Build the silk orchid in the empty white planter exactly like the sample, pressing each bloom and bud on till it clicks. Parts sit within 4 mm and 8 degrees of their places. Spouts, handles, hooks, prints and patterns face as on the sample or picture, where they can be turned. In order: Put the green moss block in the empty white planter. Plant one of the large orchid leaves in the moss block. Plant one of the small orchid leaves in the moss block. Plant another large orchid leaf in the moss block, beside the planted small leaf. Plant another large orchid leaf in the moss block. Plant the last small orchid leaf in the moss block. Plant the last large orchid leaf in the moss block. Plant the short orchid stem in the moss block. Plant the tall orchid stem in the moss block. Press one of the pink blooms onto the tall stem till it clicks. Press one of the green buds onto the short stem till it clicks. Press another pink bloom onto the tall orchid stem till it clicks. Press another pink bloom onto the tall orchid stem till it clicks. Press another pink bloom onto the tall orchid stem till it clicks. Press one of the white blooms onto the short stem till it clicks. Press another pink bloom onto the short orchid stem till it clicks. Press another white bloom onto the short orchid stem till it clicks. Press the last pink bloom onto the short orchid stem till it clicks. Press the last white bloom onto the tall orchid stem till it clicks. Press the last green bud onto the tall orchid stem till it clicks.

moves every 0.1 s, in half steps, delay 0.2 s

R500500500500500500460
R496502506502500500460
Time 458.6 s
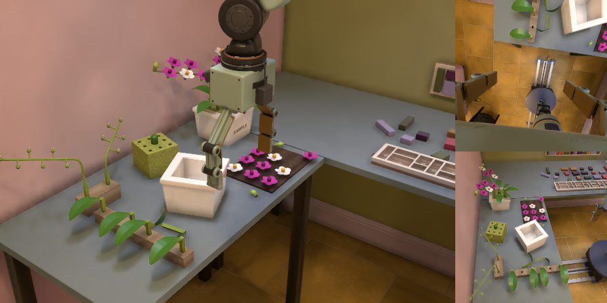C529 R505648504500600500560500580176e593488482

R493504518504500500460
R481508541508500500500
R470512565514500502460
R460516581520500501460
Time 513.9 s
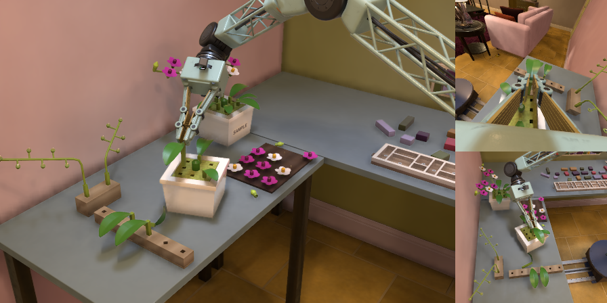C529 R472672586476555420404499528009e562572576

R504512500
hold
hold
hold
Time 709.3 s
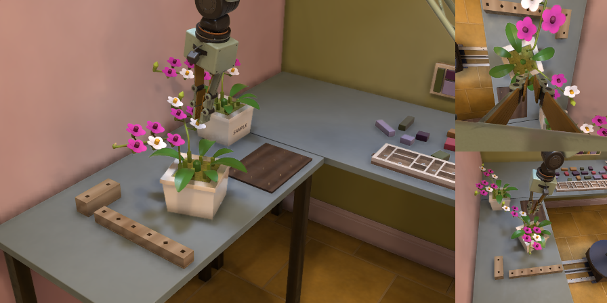C529 R477657595489598517428480566015e569514523

R428464416515492482500
R428466416517492481500
R426470414517492479500
R424474414519492477500
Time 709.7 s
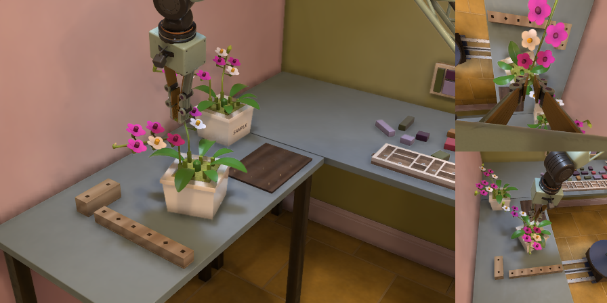C529 R462649578500596527422483560015e558517509

R422482416521490475500
R422488416521490473500
R424496418521490471500
R428504426521490471500
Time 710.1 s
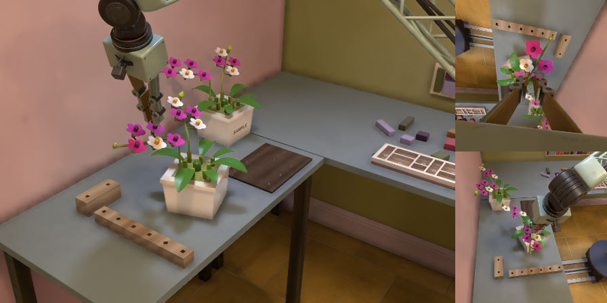C529 R447643560512591539416488553015e541529495

R436518442517492475500
R451524459513494480500
R467526479510496488500
R482524493
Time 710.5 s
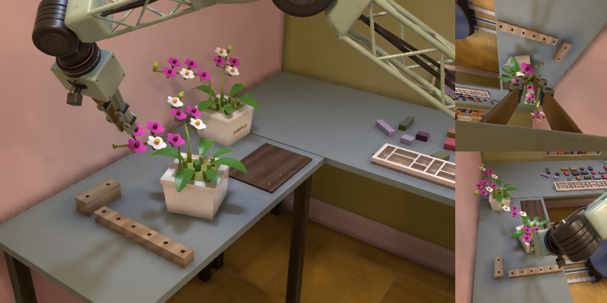C529 R433644546525582551412498548015e524551485

hold
R498506502498498500500
R502500502498498500500
hold
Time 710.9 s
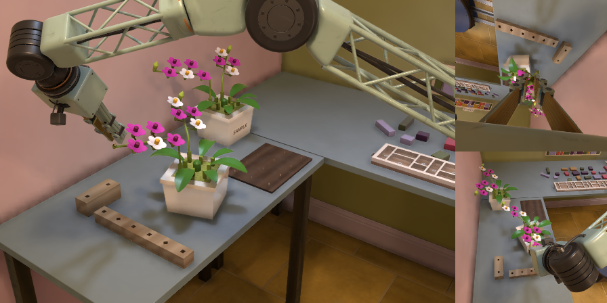C529 R429647544528579554411500546015e520557483

hold
R496508502500500498500
R492516504498500496500
R490522504
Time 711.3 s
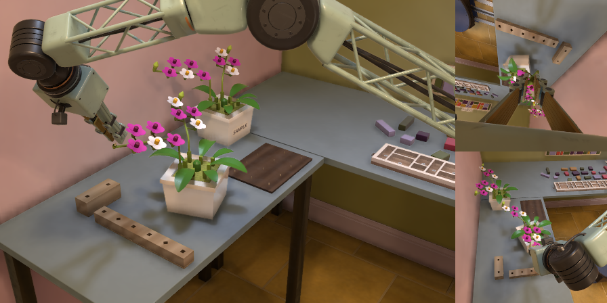C529 R429647544528579554411500546015e520557483

R492522504500498496500
R490524502502498496500
R490528500502500496500
R488534500502500494500
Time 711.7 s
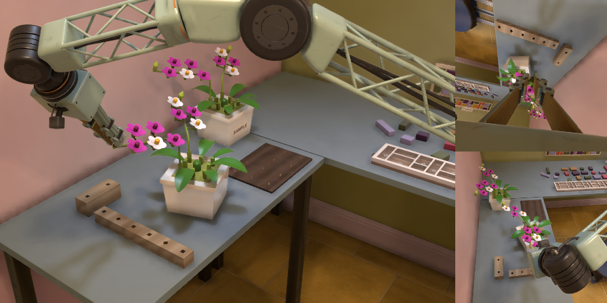C529 R428651545530579553411503545015e517563484

R490538502502500494500
R492540506502500494500
R498540508500500494500
R502538508
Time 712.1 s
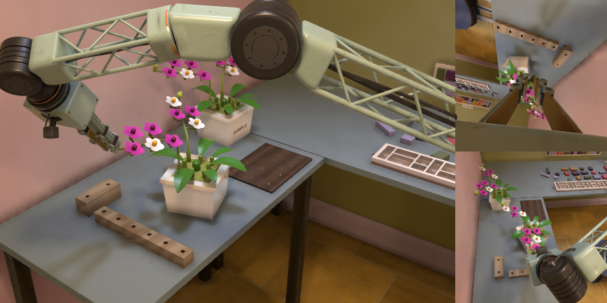C529 R425655544533577555411505546015e512573483

R504534512
R510522514494500500500
R514510514494500504500
R518498511492502508500
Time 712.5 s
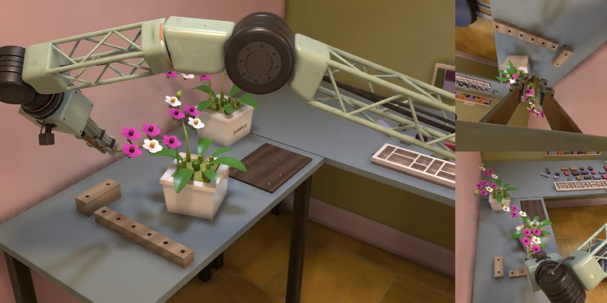C529 R424655544533575557411505545015e512574482

R520488509494502508500
R518486509494502506500
R512486506496500504500
hold
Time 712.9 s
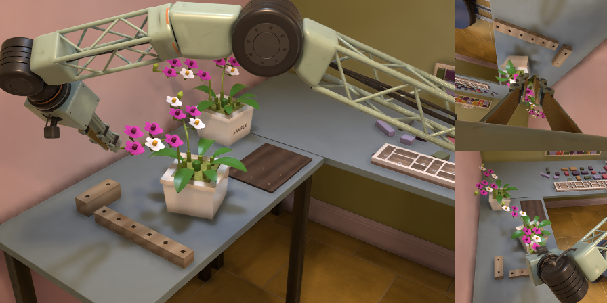C529 R427653545530578555411503545015e517563484

hold
hold
hold
hold
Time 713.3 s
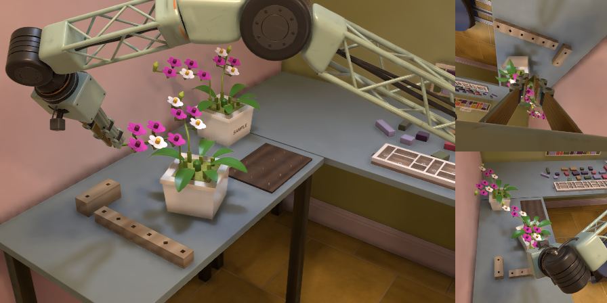C529 R428652546529579554411502545015e518561484

hold
hold
R500502500
R498504500
R498506500
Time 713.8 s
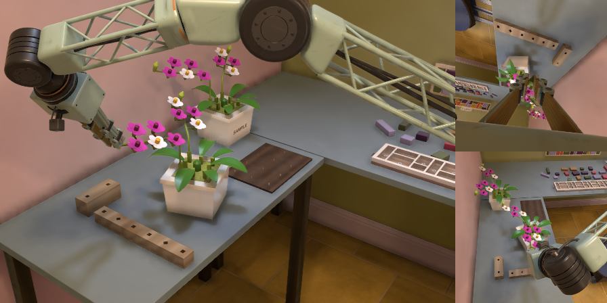C529 R428652545529579554411502545015e518561484

R498506500500500500510
R498506500500500500509
hold
hold
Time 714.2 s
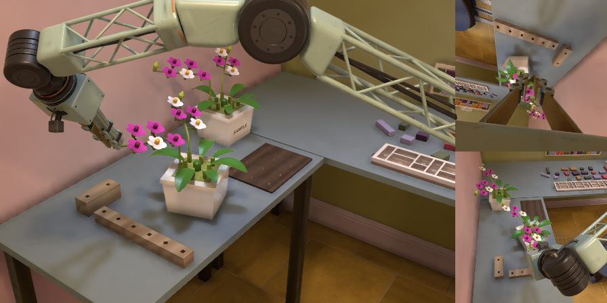C529 R427652545529579554411502545016e517563484

hold
hold
R500500500
hold
hold
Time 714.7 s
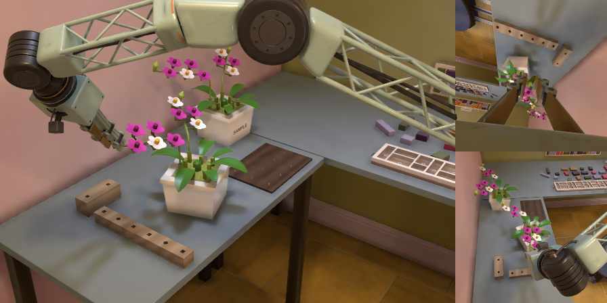C529 R427653546529579554411502545025e517563484

R496490494
R492478486500500500540
R487460474500500500540
R485448470500500500540
R485434470500500500538
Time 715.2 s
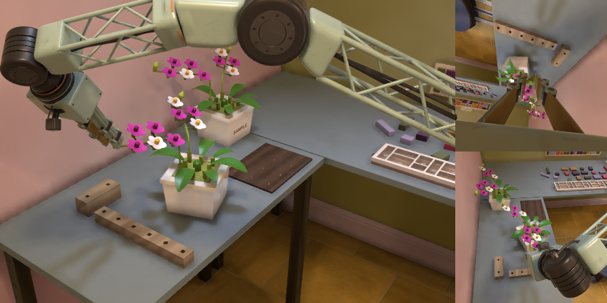C529 R426648543529579553411502545032e517563483

R487426476
R489432480
R492446484
R496466490
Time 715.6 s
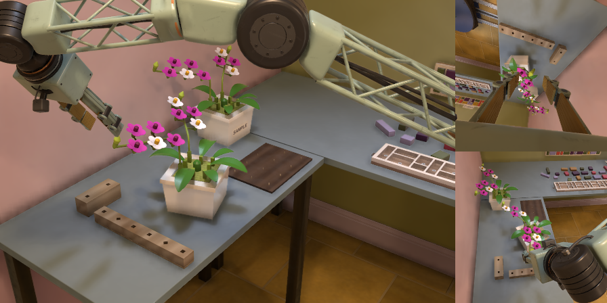C529 R423634538528580553411502545070e516564480

R498478494
hold
hold
hold
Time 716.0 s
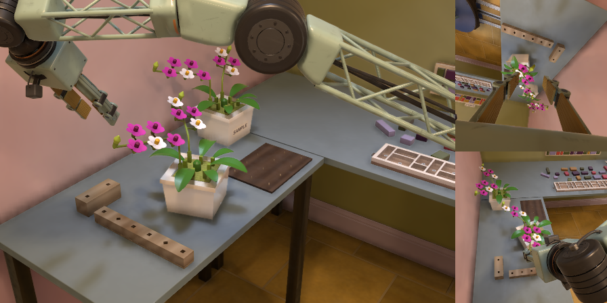C529 R422629536529580553411502545070e515565479

hold
hold
hold
hold
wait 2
